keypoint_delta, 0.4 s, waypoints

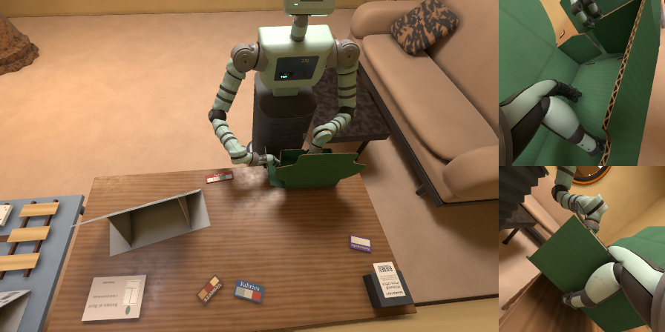R 129 943 612, 42 91 3, 90 -43 8, 29, tips 13 10 105, 17 46 100, 3 58 103. L 294 990 622, -1 100 -3, 50 3 87, 81, tips 14 7 103, 18 -89 104, 3 -88 105. Base. Camera 1769, 1 84 54, 100 -2 0

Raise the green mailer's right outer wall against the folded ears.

R529506502468503498428534495t499508500i501515506m500501502 L499507498503498505500504507t502499500i500499500m503499501 B500500500
